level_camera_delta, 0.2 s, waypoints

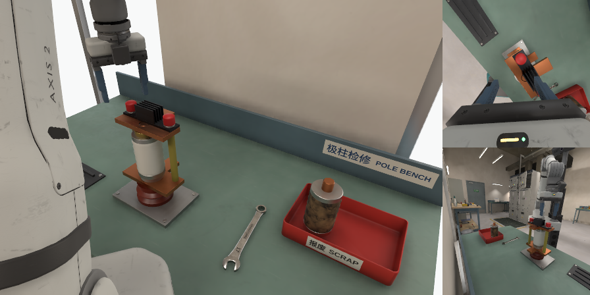R -215 280 632, 0 100 0, 88 0 47, 77. Base. Camera 594, 0 56 83, 100 0 0

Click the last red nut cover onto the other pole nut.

R506483456500500500503
